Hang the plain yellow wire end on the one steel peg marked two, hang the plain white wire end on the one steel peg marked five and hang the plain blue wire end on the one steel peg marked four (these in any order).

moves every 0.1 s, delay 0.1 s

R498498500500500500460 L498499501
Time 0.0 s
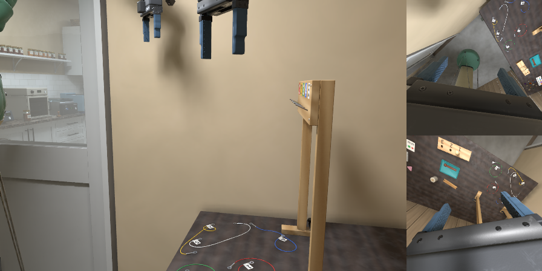C509 R512483405500600500454500589110e430434308 L457457543500600500546500411110e352344590

R496500496501501499460
R494503490502502498460
R494506485503502498460
R494508485503502498460e498566497 L498498499
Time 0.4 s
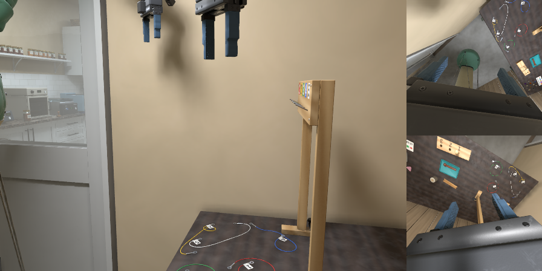C509 R511484402502600502456499590063e429443306 L457457543500600500546500411110e352344589

R494517489504503498464e496565501
R494528493505505498500
R495534499505506498500
R499538511504505498500
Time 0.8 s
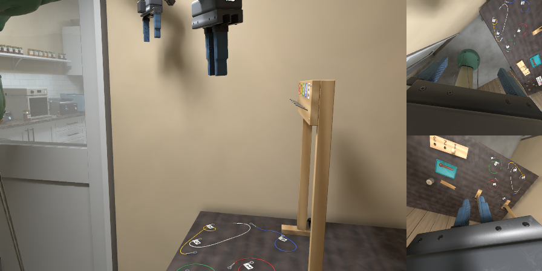C509 R510493398505599509461493592020e426478306 L457457543500600500546500411110e352344590

R502542522503505499500
R504543529503505500500
R505539531503504500500e515496508
R505536530502504501500e518509513
